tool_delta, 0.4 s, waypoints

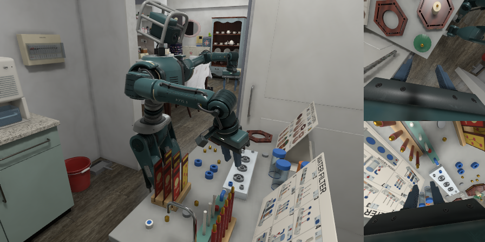R 163 356 574, 27 94 22, -62 0 78, 30. L 325 324 1415, 0 100 0, -98 0 21, 60. Base. Camera 1436, 0 37 93, 100 -1 0

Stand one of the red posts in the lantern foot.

R532485596494494486500 L500500500500500499500 B500500500
